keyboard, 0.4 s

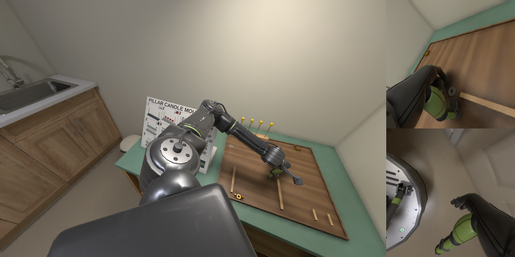R 194 989 -372, -74 67 1, 67 74 -8, 96, tips 15 -12 123, 21 106 124, 4 106 125, -13 107 122, -28 104 102. L 411 599 325, 3 100 1, -91 3 -41, 21, tips 17 -22 107, 17 -72 108, 6 -44 74, -10 -40 66, -21 -39 59. Base. Head 73 42. Camera 1426, 0 67 74, 100 0 0

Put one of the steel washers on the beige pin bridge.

L> f4
